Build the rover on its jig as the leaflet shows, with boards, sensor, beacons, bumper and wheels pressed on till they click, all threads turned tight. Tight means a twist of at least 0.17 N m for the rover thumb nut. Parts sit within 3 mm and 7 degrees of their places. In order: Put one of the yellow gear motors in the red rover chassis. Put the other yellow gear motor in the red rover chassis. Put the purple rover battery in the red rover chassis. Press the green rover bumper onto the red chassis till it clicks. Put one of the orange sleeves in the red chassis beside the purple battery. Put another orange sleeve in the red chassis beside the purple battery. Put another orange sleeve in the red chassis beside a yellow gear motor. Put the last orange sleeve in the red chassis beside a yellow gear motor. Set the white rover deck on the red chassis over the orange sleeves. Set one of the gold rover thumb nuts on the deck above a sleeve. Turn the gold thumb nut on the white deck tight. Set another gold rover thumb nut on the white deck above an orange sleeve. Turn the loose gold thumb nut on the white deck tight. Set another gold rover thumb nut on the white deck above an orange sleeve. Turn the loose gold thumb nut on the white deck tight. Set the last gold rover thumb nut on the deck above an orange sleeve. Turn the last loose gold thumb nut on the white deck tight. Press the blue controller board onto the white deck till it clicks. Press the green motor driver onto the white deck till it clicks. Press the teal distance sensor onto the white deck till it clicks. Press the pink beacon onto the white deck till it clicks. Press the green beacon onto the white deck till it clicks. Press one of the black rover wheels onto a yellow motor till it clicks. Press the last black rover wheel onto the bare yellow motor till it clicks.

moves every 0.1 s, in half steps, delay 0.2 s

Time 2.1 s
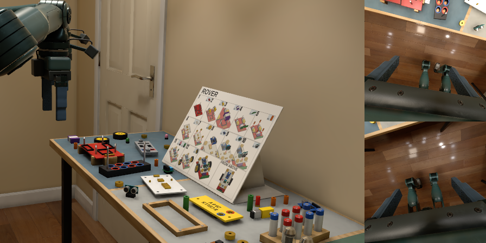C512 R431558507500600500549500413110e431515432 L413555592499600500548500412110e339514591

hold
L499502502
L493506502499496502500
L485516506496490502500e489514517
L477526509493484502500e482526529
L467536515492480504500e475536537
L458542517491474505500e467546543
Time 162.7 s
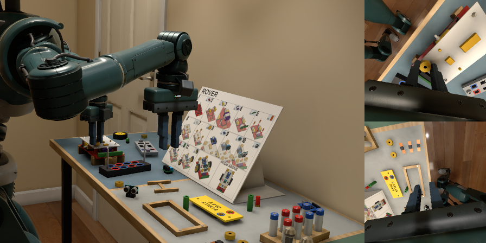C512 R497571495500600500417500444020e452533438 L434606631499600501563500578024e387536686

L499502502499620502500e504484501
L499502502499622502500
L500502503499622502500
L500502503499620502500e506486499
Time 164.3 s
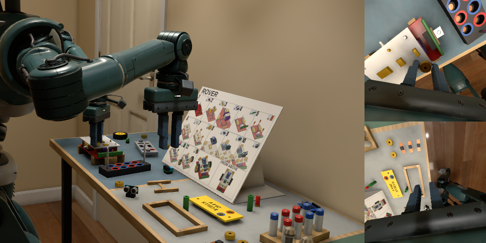C512 R497571495500600500417500444020e452533438 L434607631499600501481500402030e391527686

L500500500500378500500e493510502
L500500500502380501500
L500500500502380501500
L498500499501380498500
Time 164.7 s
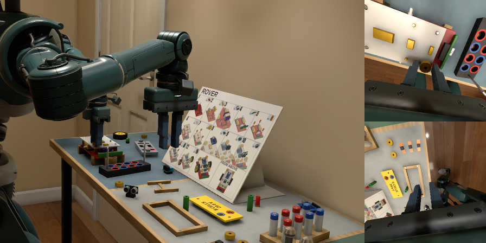C512 R497570496500600500417500444020e452533438 L434607631499600500565501424030e389530686

L498500499501378498500e494510501
L500500500500378500500
L500500500500380500500
L500500500502380501500
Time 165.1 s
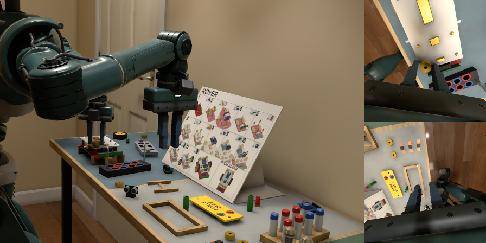C512 R497570496500600500417500444020e452533438 L434607631499600500600501503030e388533686

L500500500502378501500e496510502
L500500500501378498500
L500500500501380498500
L500500500500380500500e496510499
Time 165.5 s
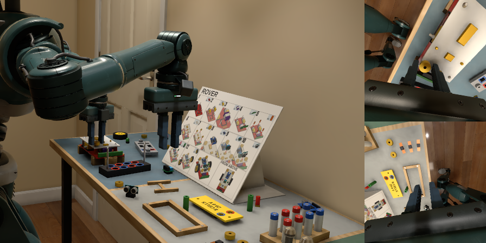C512 R497571495500600500417500444020e451533438 L434607631498600500560501580030e387536686

L500500500502378501500
L501500498503380500500
L501500498501380498500
L500500500500378500500e496510499
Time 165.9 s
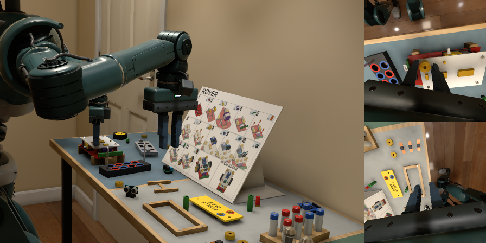C512 R497570496500600500417500444020e452533438 L434607631498600501475499597030e386538686

L499500502500378500500
L500500500500380500500
L500500500500388500500
L502500501502430501500e500506500
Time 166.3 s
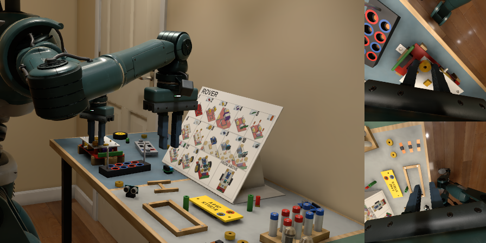C512 R497571496500600500417500444020e452533438 L434607631499600500408499540030e385541686

L500500500502474501500
hold
hold
hold
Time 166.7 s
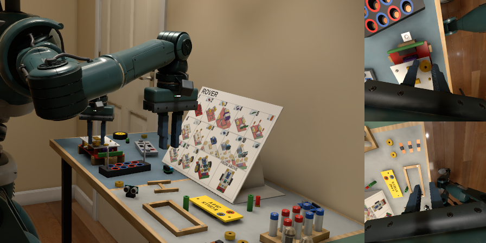C512 R497571495500600500417500444020e452533438 L434607631498600501400498499030e385543685

hold
L500500500500550500483
L500500500498600499500e504484501
L500500500498620499500
L500500500500620500500
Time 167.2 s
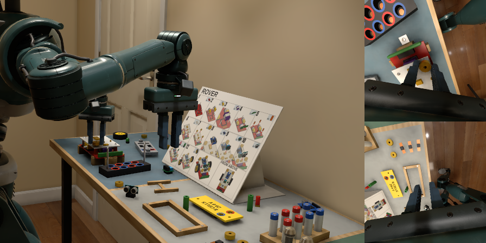C512 R497571496500600500417500444020e452533438 L434607631499600501403498523025e385543685

L500500500500620500500
L500500500499620502500
L500500500499622502500e506482502
L500500500497622500500
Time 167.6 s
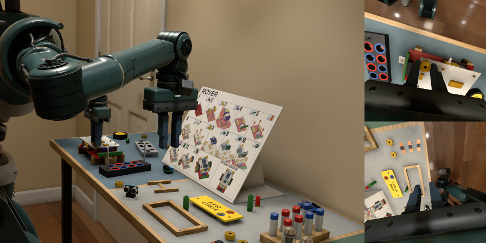C512 R497571496500600500417500444020e452533438 L434607631499600501457499590024e386540686

L499500502497622500500
L499500502497620500500
L499502502500620500500e504484501
L499502502499620502500
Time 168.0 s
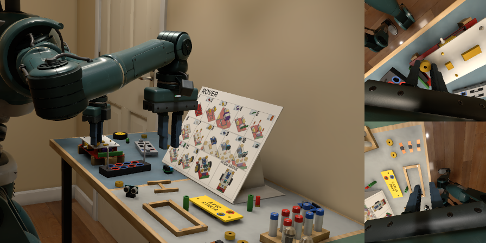C512 R497571495500600500417500444020e452533438 L434607631499600501544500590024e387537686

L499500502499620502500
L500502503499620502500
L500502503499622502500e504486501
L500502503500622500500
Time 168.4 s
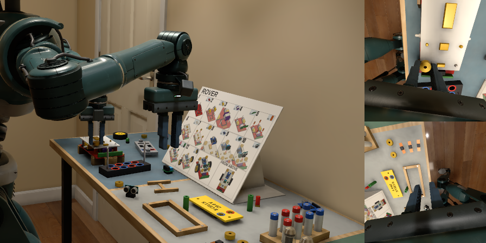C512 R497571495500600500417500444020e452533438 L434607630499600501598501522024e388534686

L500502503500620500500
L500502503500620500500e506484499
L500502503500620500500
L502502501500622500500
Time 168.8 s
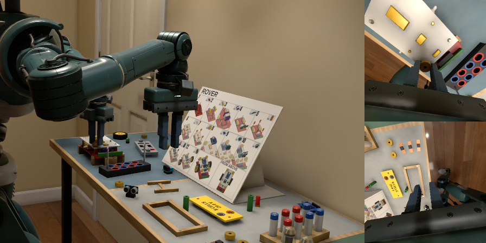C512 R497571495500600500417500444020e452534438 L434607630499600500578501437023e389532686

L502502501499622502500
L502502501499620502500e508484499
L502502501500620500500
L502502501500604500510
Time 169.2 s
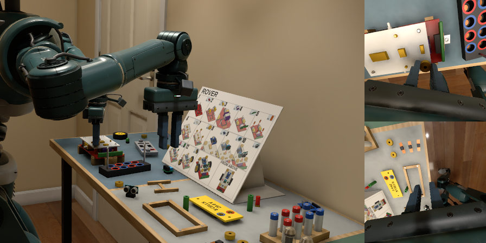C512 R497571496500600500417500444020e452533438 L434607631499600501499501400024e390529686

L500502500500522500507
L500502500500432500500
L500500500500388500500e495506503
L500500500500380500500
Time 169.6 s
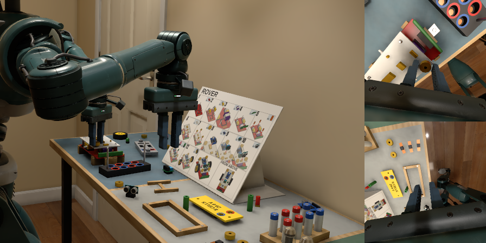C512 R497571496500600500417500444020e452533438 L434607631499600501461500408030e391527686

L500500500500380500500
L500500500501380498500
L499500502501380498500
L500500500500378500500e494510501
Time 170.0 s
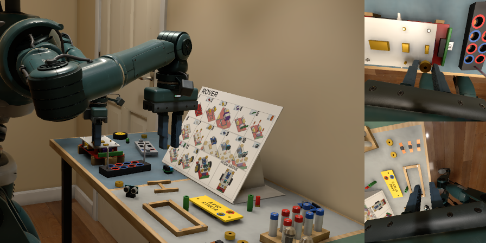C512 R497570496500600500417500444020e452534438 L434607631499600500546501411030e390529686

L500500500500378500500
L500500500500380500500
L498500499500380500500
L500498500502380501500e497510500
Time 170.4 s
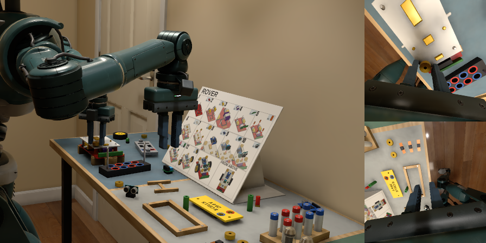C512 R497571495500600500417500444020e452533438 L434607631499600500598501481030e388532686

L500500500502378501500
L501500498501378498500
L500500500501380498500e496512499
L500500500500380500500
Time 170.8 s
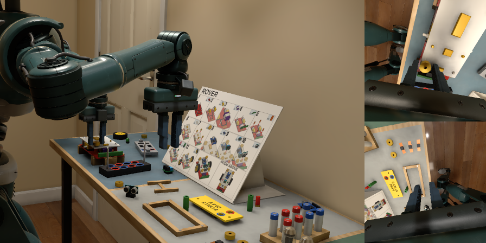C512 R497571495500600500417500444020e451533438 L434607631498600500576501565030e387535686

L500500500500380500500
L500500500502378501500e498512499
L500500500502378501500
L501500498501380498500
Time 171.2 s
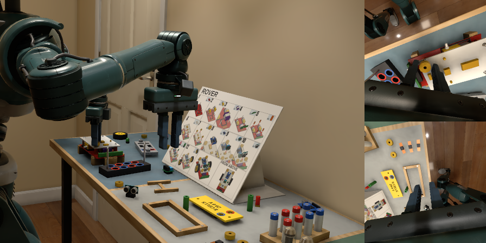C512 R497571495500600500417500444020e452533438 L434607631499600500497500600030e386538686

L500500500501380498500e500506497
L500500500502380501500
L500500500502378501500
L500500500500396500483
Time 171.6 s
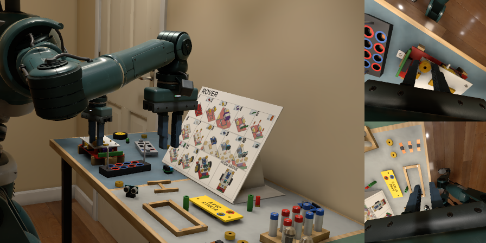C512 R497570496500600500417500444020e452533438 L434607631499600501420499560030e385541686

L500500500500480500500
L500500500500568500500
L500500500500612500500e506484502
L500500500500620500500
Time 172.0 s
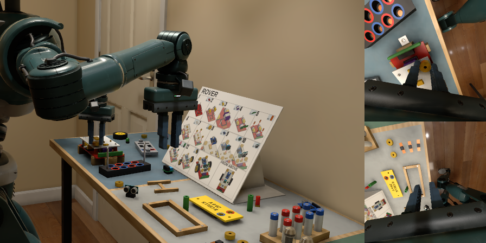C512 R497570496500600500417500444020e452533438 L434607631499600501403499524024e385543685

L500500500497620500500
L500500500499622502500e507484501
L500500500500622500500
L500502500498622499500
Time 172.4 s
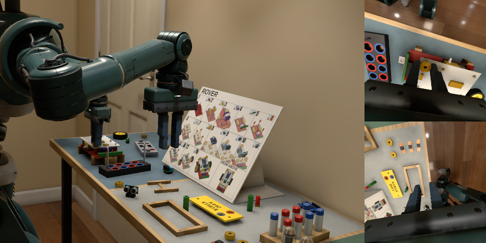C512 R497571495500600500417500444020e452533438 L434607631498600501457499590024e386540686

L499502502497622500500
L499502502499620502500e504486501
L499502502499620502500
L499502502499620502500
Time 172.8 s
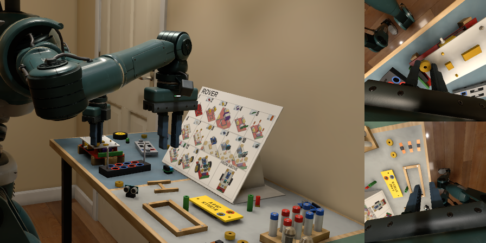C512 R497571495500600500417500444020e452533438 L434607631499600501544500590024e387537686

L499502502499620502500e504484501
L499502502499622502500
L499502502499622502500
L499502502499620502500
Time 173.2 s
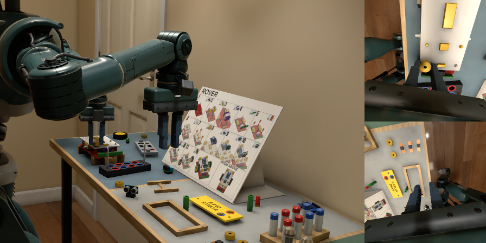C512 R497571495500600500417500444020e452533438 L434607631499600501598500522024e388534686

L500502503499620502500e510482498
L500502503499622502500
L500502503500620500500
L500502503500620500500
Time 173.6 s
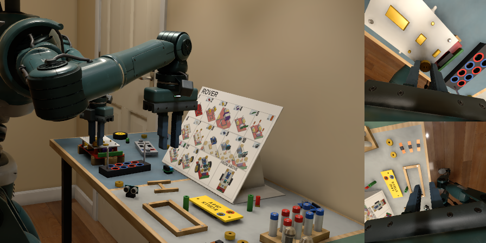C512 R497571495500600500417500444020e452534438 L434607631499600500578501437024e389531686

L502502501500622500500e511486496
L502502501500622500500
L502502501500620500500
L500502500500612500500
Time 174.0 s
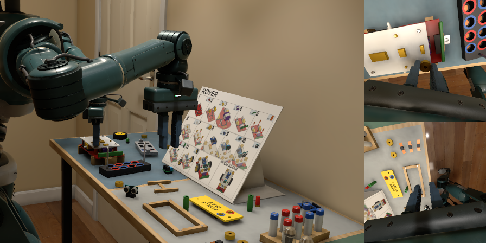C512 R497570495500600500417500444020e452533438 L434607631499600500499500400024e390529686

L500502500500572500500
hold
L500502500500504500500
hold
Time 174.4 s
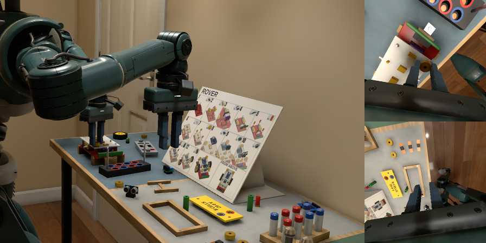C512 R497571495500600500417500444020e451533438 L434607631499600501439500421024e391527686

L500502500500492500510
L500502500500450500507e501500498
L500502500500404500500
L500500500500382500500
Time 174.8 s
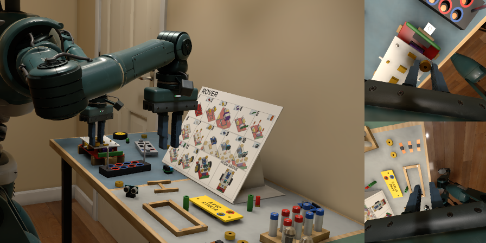C512 R497571495500600500417500444020e451533438 L434607631499600501444500417031e391527686

L500500500500380500500
L500498500500380500500e494512501
L500500500500378500500
L500500500503378500500
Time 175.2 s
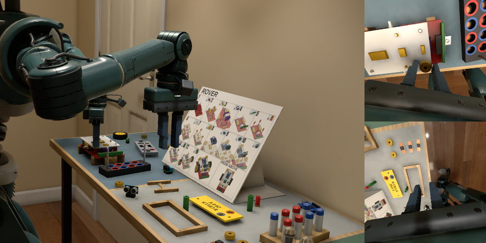C512 R497570496500600500417500444020e451533438 L434607631499600500525501403031e390529686

L500500500503380500500e496512502
L500500500500380500500
L500500500500380500500e493508502
L500500500500378500500
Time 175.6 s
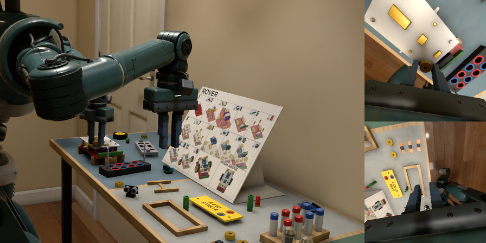C512 R497570496500600500417500444020e452533438 L434607631499600501591502459031e389532686

L500500500501378498500
L498500499501378498500
L498500499500380500500e496512499
L500500500500380500500
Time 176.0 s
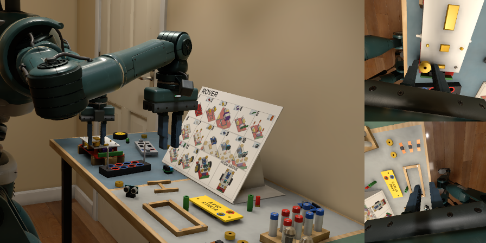C512 R497571496500600500417500444020e451533438 L434607631499600501588501547031e388535686

L502500501502378501500
L500500500502380501500e497510500
L501500498500380500500
L501500498501380498500
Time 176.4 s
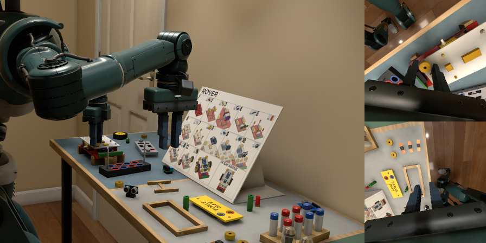C512 R497571495500600500417500444020e451533438 L434607631498600500519500598031e386538686

L500500500503378500500e498512499
L500500500502380501500
L500500500500380500500
L500500500500380500500e496510499
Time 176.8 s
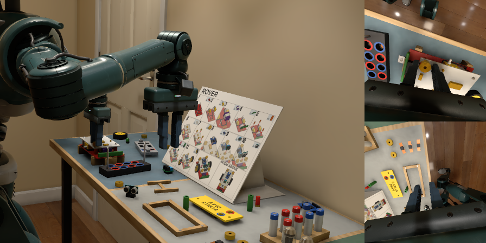C512 R497571496500600500417500444020e451533438 L434607631499600501435499576031e386540686

L500500500501396498483
L500500500500478500500
L500500500500568500500
L500500500500612500500
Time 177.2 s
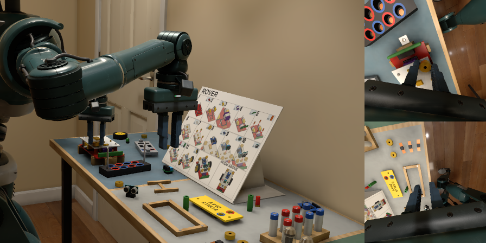C512 R497571496500600500417500444020e452533438 L434607631499600501401499511025e385543686

L500500500500620500500e507484501
L500500500500620500500
L500500500499622502500
L500500500499622502500e506484502
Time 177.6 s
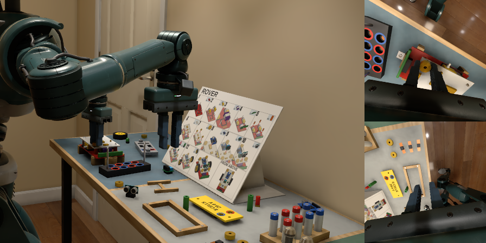C512 R497570496500600500417500444020e452533438 L434607631499600501438499578024e385541686

L500500500500622500500
L500500500498620499500
L500500500497620500500
L499500502499620502500e503482503
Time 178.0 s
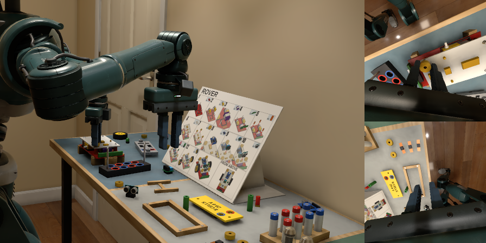C512 R497571495500600500417500444020e452533438 L434607631499600501523499597024e387538686

L499500502499622502500
L499500502499622502500
L500500500499622502500
L500502500499620502500e507482501
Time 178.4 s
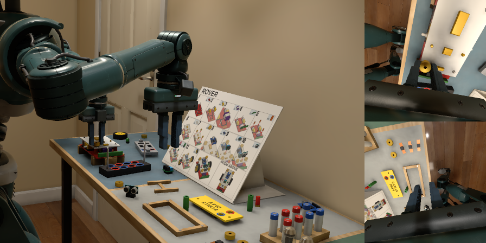C512 R497571495500600500417500444020e452533438 L434607631499600501590500543024e388535686

L499502502499620502500
L499502502499620502500
L499502502499620502500
L500502500500622500500e508484499
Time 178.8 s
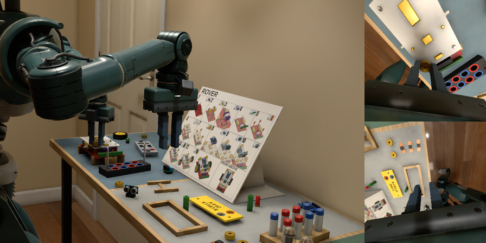C512 R497571495500600500417500444020e452533438 L434607631499600500590501456024e389532686

L500502500500622500500
L500502500500622500500
L500502500500616500500
L500500500500466500500
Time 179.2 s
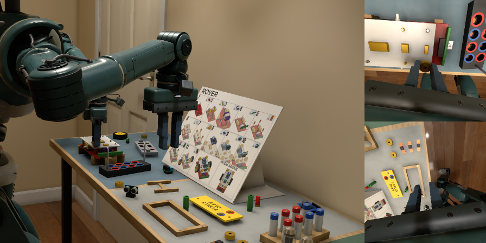C512 R497571495500600500417500444020e452534438 L434607631499600500523501403024e390529686

hold
L499500502
L499500502500488500500
hold
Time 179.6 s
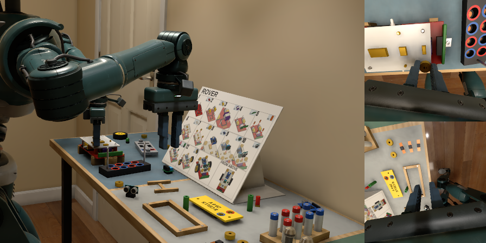C512 R497571496500600500417500444020e452534438 L434607630499600500526500403024e390530686

L499500502500504500500
L499500502500520500500e503490500
L500500500500530500500
hold
